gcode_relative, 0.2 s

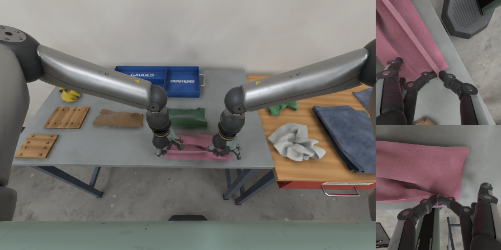R 430 -139 35, 0 0 -100, 0 -100 0, 0, tips 0 -11 143, 23 88 141, 0 5 144, -23 78 145. L 444 93 32, -1 0 -100, -79 62 1, 0, tips 0 9 144, 23 -77 146, 0 -7 146, -23 -78 145. Base. Head 0 54. Camera 129 -1 665, 58 0 -81, 0 -100 0

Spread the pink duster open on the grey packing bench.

T1 G91 G1 X-9.9 Y0.8 Z-3.9
T2 G91 G1 X-7.0 Y0.2 Z-3.1
